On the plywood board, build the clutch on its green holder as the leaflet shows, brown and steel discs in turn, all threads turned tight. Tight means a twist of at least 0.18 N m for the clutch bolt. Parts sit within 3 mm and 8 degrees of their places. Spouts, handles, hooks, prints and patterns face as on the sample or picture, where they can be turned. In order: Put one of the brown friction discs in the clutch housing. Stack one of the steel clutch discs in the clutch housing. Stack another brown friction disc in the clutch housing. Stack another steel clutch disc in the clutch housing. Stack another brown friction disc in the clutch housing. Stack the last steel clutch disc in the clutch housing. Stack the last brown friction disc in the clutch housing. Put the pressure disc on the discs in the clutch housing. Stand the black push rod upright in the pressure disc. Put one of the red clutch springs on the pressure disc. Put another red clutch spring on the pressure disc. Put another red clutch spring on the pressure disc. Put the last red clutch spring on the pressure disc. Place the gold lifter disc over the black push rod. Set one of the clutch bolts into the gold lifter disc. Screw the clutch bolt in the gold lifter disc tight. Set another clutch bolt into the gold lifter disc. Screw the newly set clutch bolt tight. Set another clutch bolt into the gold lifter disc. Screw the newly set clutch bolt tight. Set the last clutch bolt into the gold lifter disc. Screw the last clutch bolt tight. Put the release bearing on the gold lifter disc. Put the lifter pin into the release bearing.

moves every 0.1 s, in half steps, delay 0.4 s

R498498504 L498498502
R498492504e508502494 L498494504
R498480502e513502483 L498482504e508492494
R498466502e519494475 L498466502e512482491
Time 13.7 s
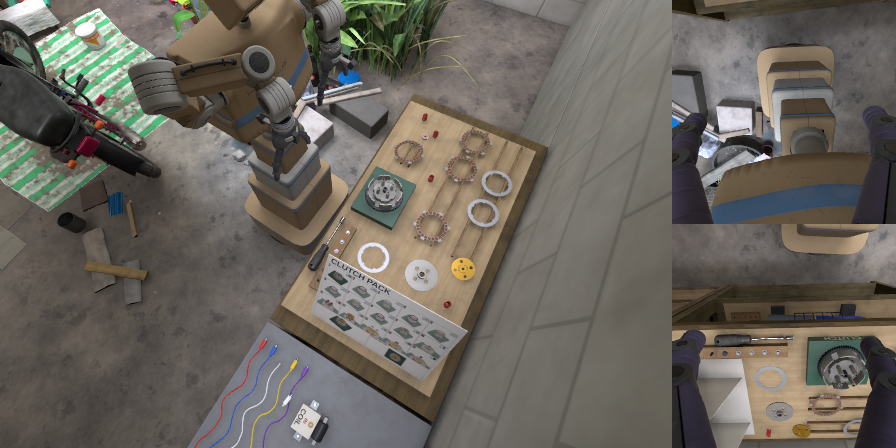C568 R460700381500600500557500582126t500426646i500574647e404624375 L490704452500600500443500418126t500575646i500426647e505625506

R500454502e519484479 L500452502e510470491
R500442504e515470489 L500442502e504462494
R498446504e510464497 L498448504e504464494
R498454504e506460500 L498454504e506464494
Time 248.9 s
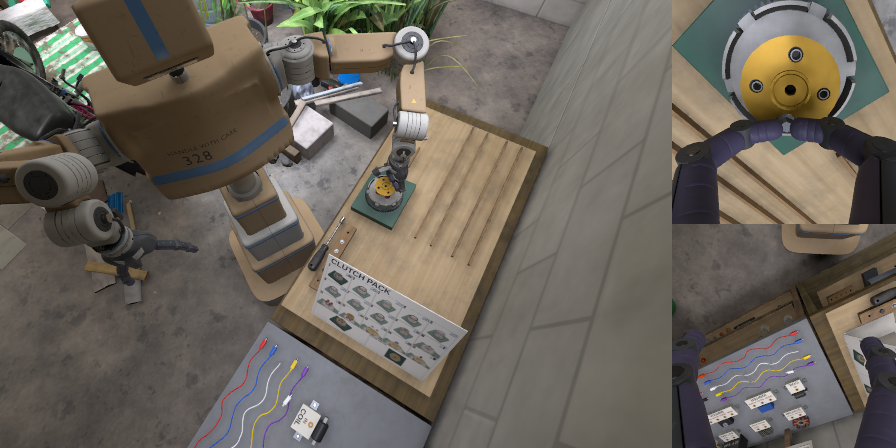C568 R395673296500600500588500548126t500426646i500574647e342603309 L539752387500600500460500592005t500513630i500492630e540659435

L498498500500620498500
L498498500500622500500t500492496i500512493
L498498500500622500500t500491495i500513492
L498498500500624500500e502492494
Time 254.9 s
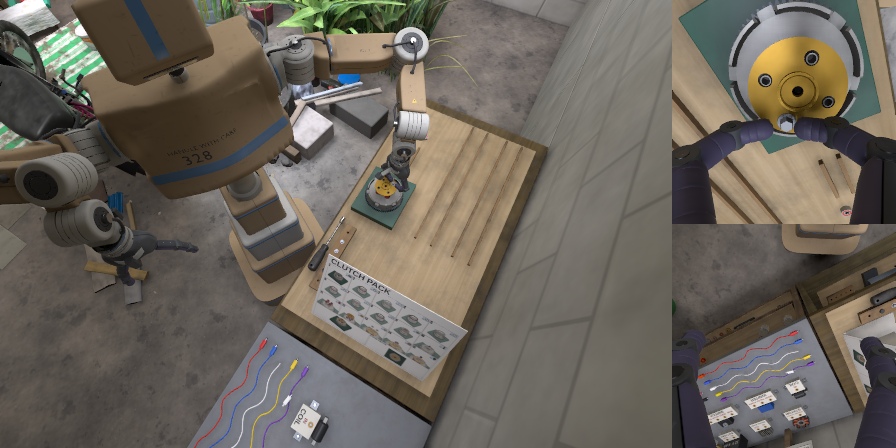C568 R395673296500600500588500548126t500426646i500574647e342603309 L540752387500600500441500581012t500514630i500486631e540660435

Lt500498499i500503498
Lt500496498i500504497
L496498502500508498500t500495498i500505497
L496498502500548498500e502494494
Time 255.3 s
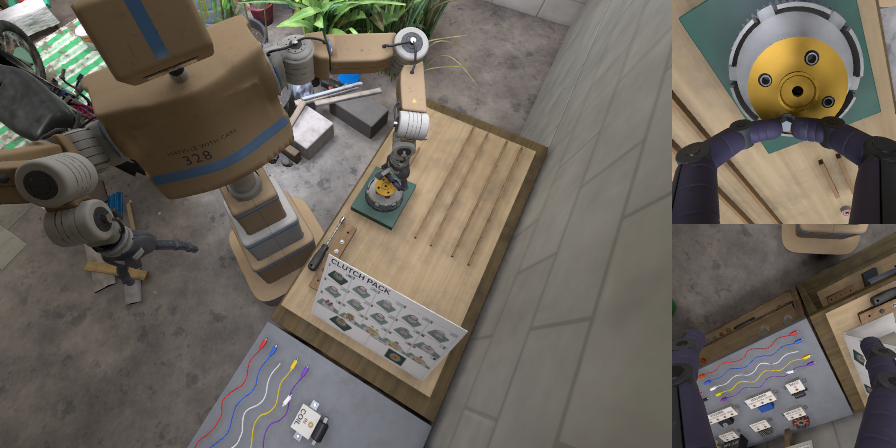C568 R395673296500600500588500548126t500426646i500574647e342603309 L540752387500600500441500581005t500514630i500492631e540660435

L496496500500592500500t500495498i500507496
L496498500500616500500i500508495
L496498500500620500500t500494497i500509495
L496498502500620500500
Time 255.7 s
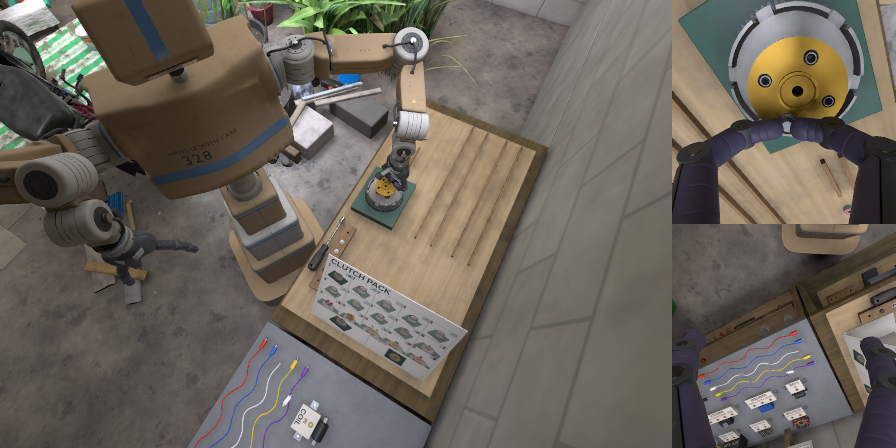C568 R395673296500600500588500548126t500426646i500574647e342603309 L540752387500600500446500584004t500513630i500492631e540660435

L496498502500624500500t500493496i500511494e502492494
L498498500500622500500
L498498500500622500500t500492496i500512493
L498498500500620500500t500492495i500513492
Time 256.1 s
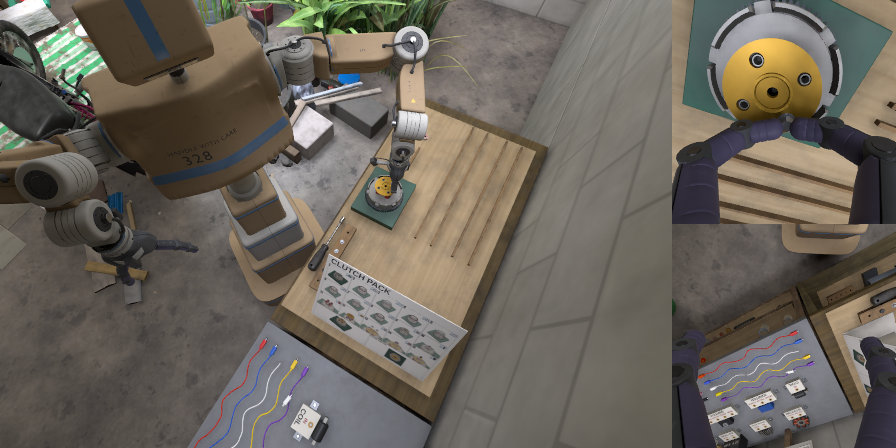C568 R395673296500600500588500548126t500426646i500574647e342603309 L539752387500600500512500599004t500513630i500492631e540659435

L498498500500620500500
L498498500500624500500t500491495i500515491
L498498500498624500500e502492496
L498498500498622500500t500490494i500516490
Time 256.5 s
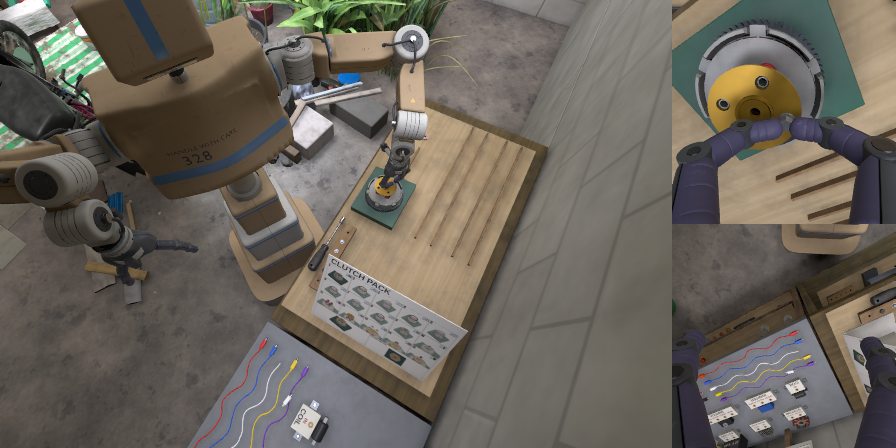C568 R395673296500600500588500548126t500426646i500574647e342603309 L539752388500600500590500544004t500512630i500492631e541658435

L498498500498622500500
L498498498500620500500
L498498498500624500500
L498498498498622500500
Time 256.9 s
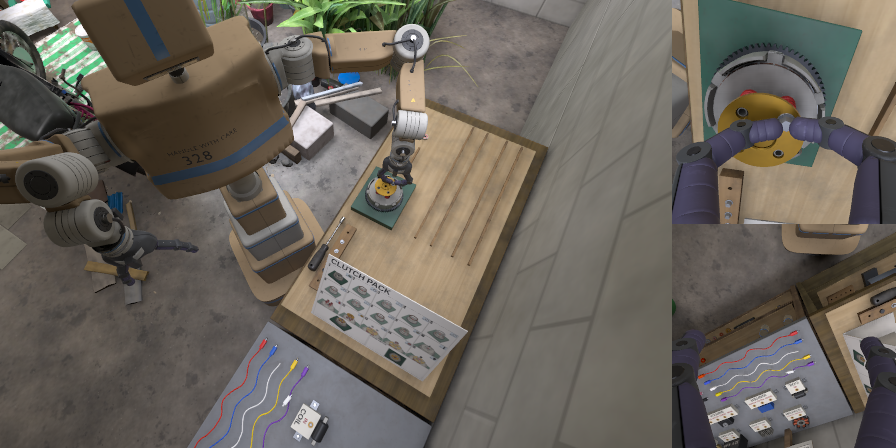C568 R395673296500600500588500548126t500426646i500574647e342603309 L539752388499600500591500459004t500512630i500491631e540657435

L498496498498620500500e502492496
L498496498498620500500
L498498498500622498500
L498498498500622498500
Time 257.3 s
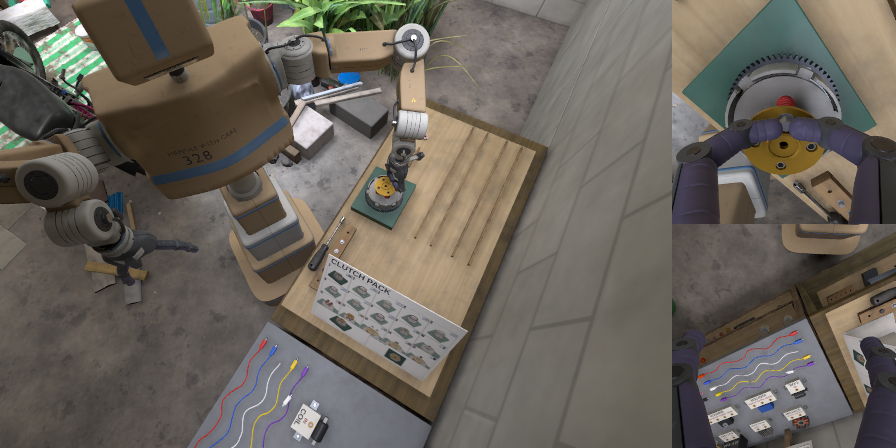C568 R395673296500600500588500548126t500426646i500574647e342603309 L539753388499600501527501404004t500512630i500491631e541657434

L498498498500622500500
L496498498500622502500e502490492
L496496498500614500500
L496496498500572500500
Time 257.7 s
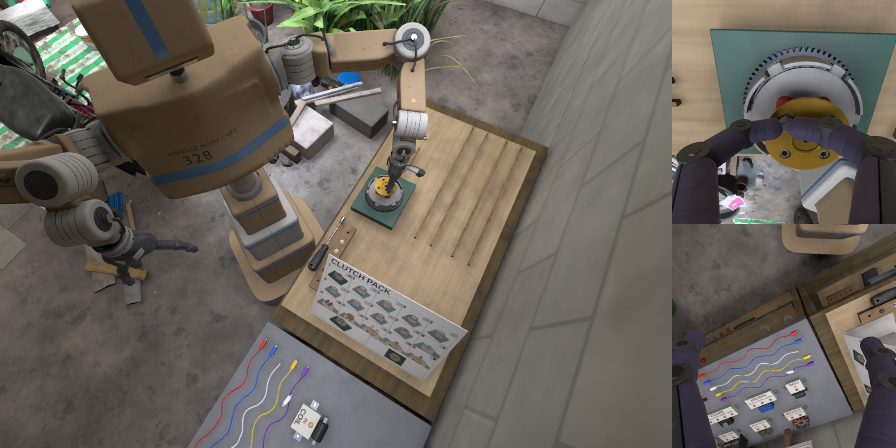C568 R395673296500600500588500548126t500426646i500574647e342603309 L540752388500600500454500411004t500512630i500491631e541656434

L496496500500530500500
hold
hold
L496498500500498500500t500493495i500513492
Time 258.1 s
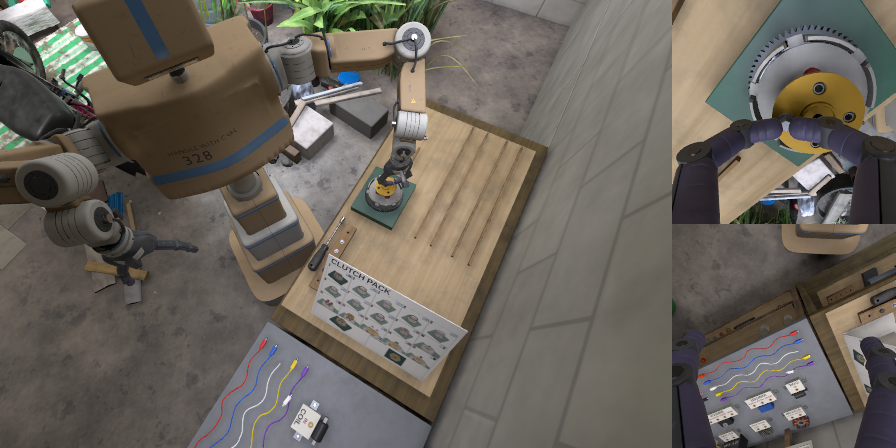C568 R395673296500600500588500548126t500426646i500574647e342603309 L540752388500600501401500484004t500512631i500491631e541654433

L496498500500494500500t500497499i500505498
L496496500500484500500t500501500i500499500
L496498500500466500500t500504500i500497500
L496498500500432500500t500506500i500495500
L496498502500402500500i500492500
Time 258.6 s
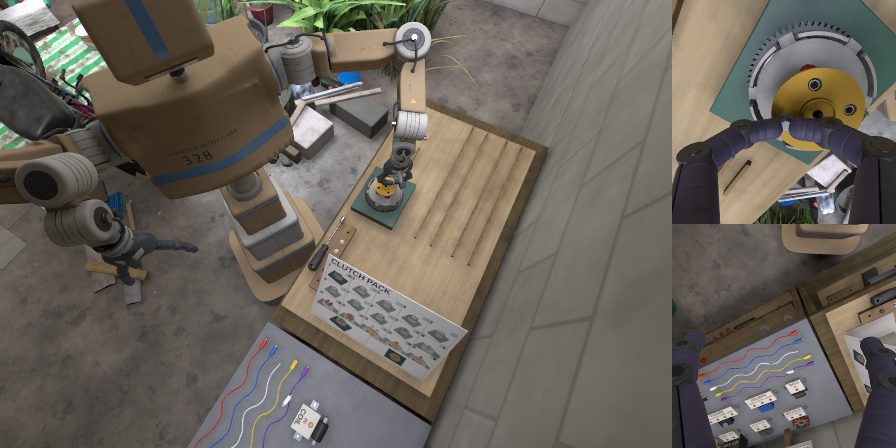C568 R395673296500600500588500548126t500426646i500574647e342603309 L540753388500600501401500489004t500512630i500491631e541654433

L496496502500386498500t500502499i500493499
L498496502500382498500i500497499e502502500
L496498502500382500500t500499500
L496498502500380500500
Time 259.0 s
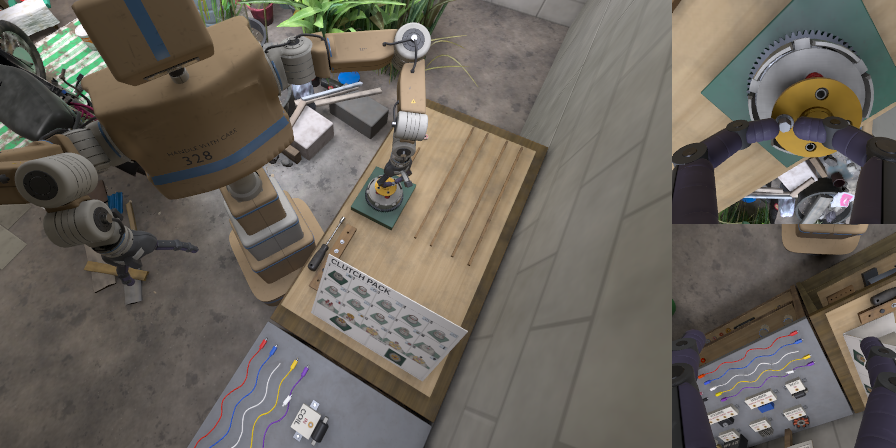C568 R395673296500600500588500548126t500426646i500574647e342603309 L539753388499600501411500455012t500516631i500488631e541655433

L496496502500382500500
L496496502500382500500e502500498
L496496500500382500500
L496496498500384498500
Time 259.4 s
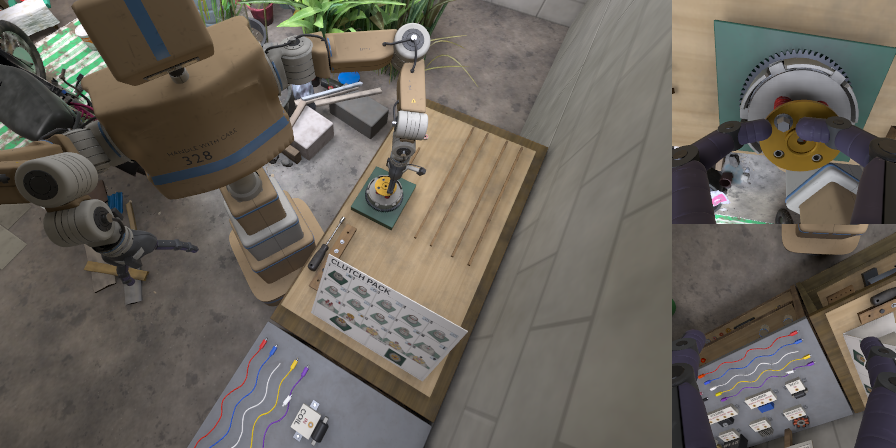C568 R395673296500600500588500548126t500426646i500574647e342603309 L539753388499600500474500403017t500517630i500483631e541656434

L496498500500384500500
L496498500500382500500
L498496500500380500500
L496496500502380500500e502498494
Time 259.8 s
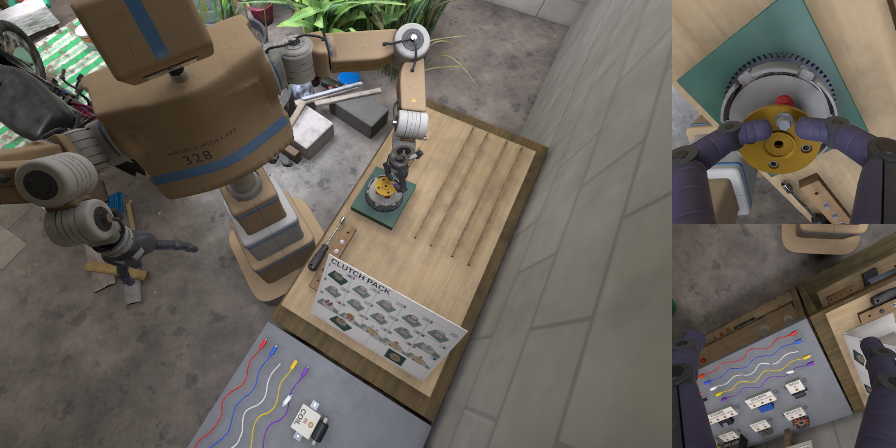C568 R395673296500600500588500548126t500426646i500574647e342603309 L539753388499600500555500417017t500517630i500483631e541656435

L496496500500382500500
L498496498500382500500
L498496500500382500500
L498498500500380500500
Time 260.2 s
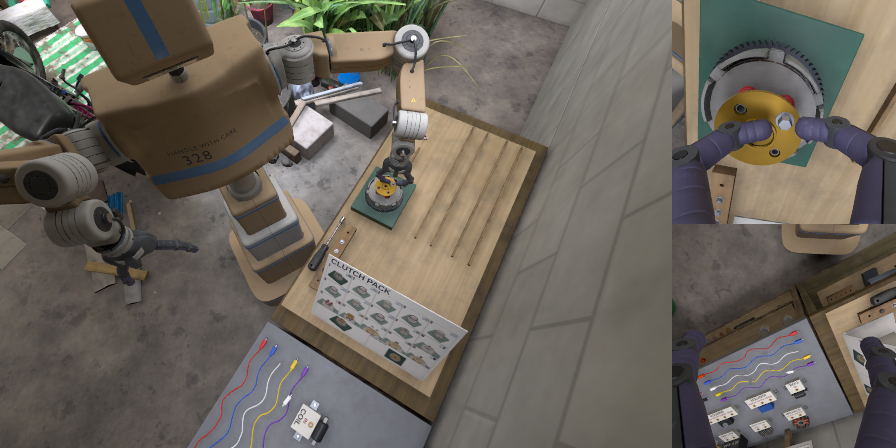C568 R395673296500600500588500548126t500426646i500574647e342603309 L539753388500600500599500487017t500517630i500483631e540658435

L498498500500382500500e502500492
L498496500500382500500
L498496500500382500500
L498496502500382500500
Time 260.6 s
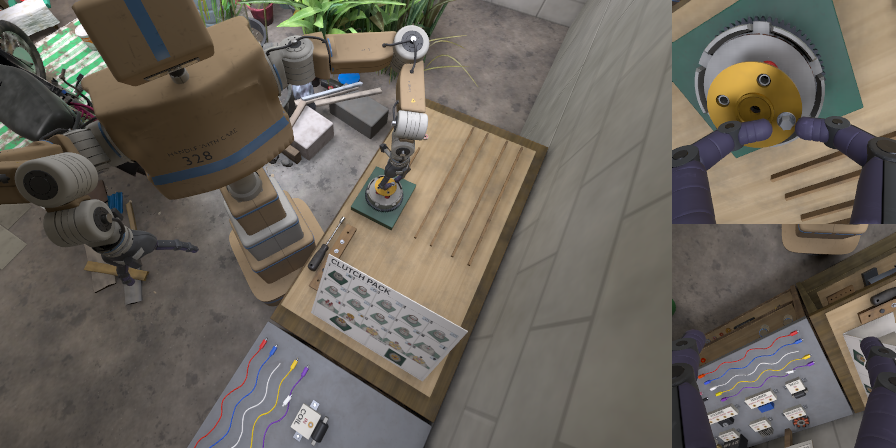C568 R395673296500600500588500548126t500426646i500574647e342603309 L539753387500600500582500557017t500517630i500483631e540658435

L498496502500380500500
L498496502500392500500
L498498500500428500500
L498498500500472500500
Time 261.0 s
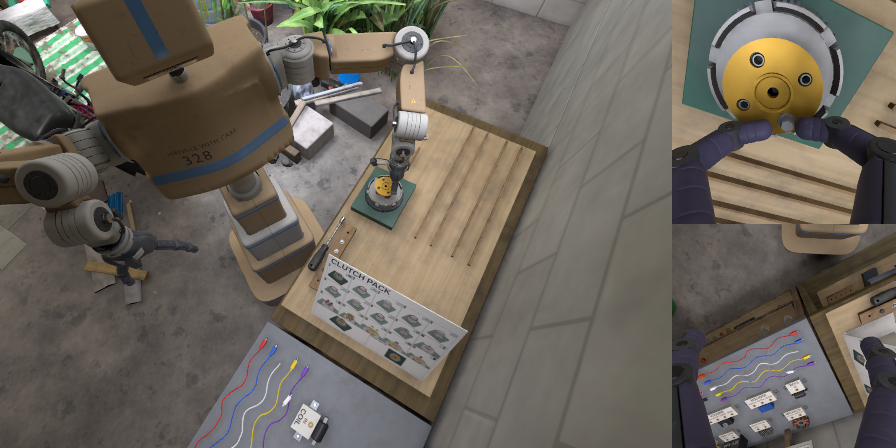C568 R395673296500600500588500548126t500426646i500574647e342603309 L539753387500600500512500599017t500517630i500483631e540659435

hold
hold
Lt500495500i500505500
hold
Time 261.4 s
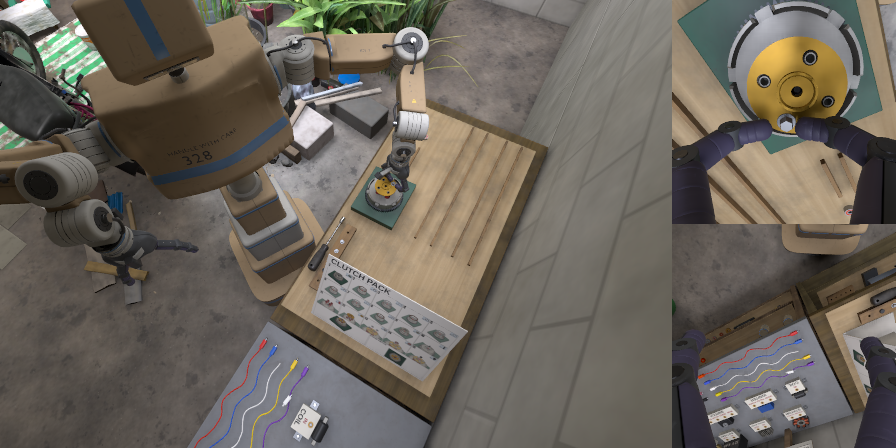C568 R395673296500600500588500548126t500426646i500574647e342603309 L540753387500600500443500582017t500517630i500483631e540660435

Lt500495500i500505500
Lt500501500i500505500
L498496500i500505500
Lt500502499i500505500
Li500505500
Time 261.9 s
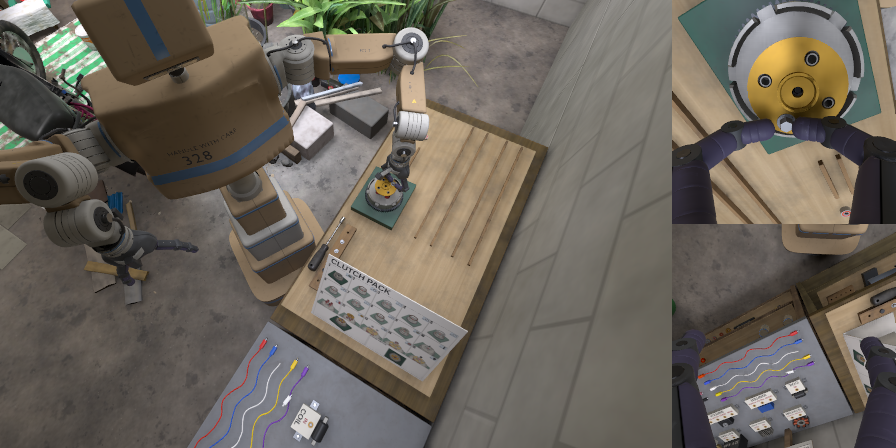C568 R395673296500600500588500548126t500426646i500574647e342603309 L539753387500600500441500581010t500513631i500486631e540660435

Lt500497499i500503498
L496496502500508500500t500496498i500504496
L494496502500548500500t500495498i500505496e502492494
L496498500500592500500i500506496
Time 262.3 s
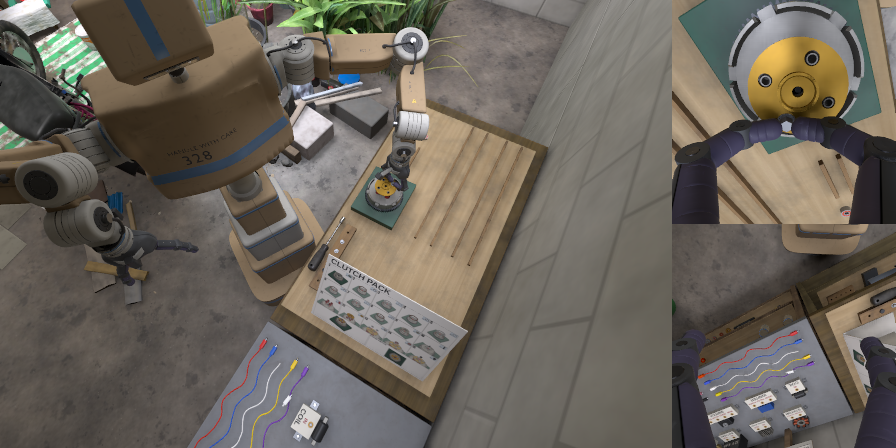C568 R395673296500600500588500548126t500426646i500574647e342603309 L540753387500600500441500581006t500514630i500492631e540660435

L496498500500616498500t500496498i500508496
L496498500500622498500t500495498
L496498500500622500500i500509495
L498498502500624500500t500494497i500510494
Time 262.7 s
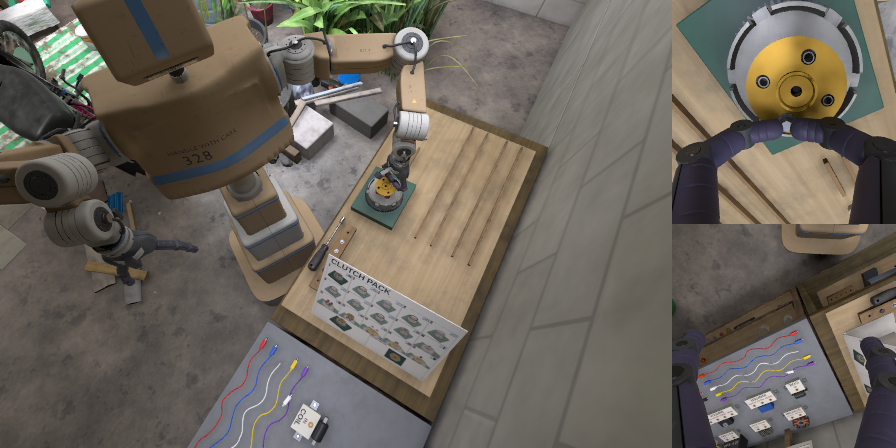C568 R395673296500600500588500548126t500426646i500574647e342603309 L540753387500600500446500584005t500513630i500492631e540659435

L498498502500622500500e502492494
L498498500500620500500t500493496i500512493
L498498500500622500500
L498498500500622500500
